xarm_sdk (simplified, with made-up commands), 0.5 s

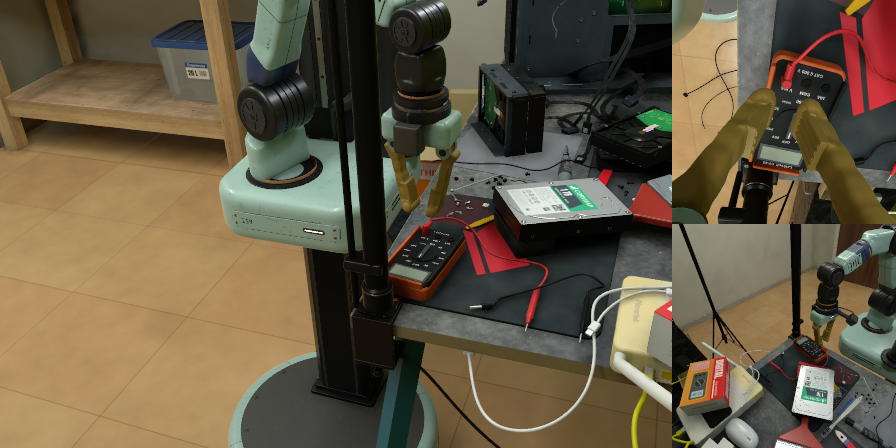R 153 246 78, 0 0 -100, 14 99 0, 15. Camera 908 479 541, -77 -36 -53, -38 92 -8
arm.set_servo_cartesian([152.9, 245.6, 78.3, -179.8, 0.2, 171.9])
arm.set_gripper_position(125)

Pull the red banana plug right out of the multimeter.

arm.set_servo_cartesian([151.9, 246.2, 52.2, -179.8, 0.1, 171.9])
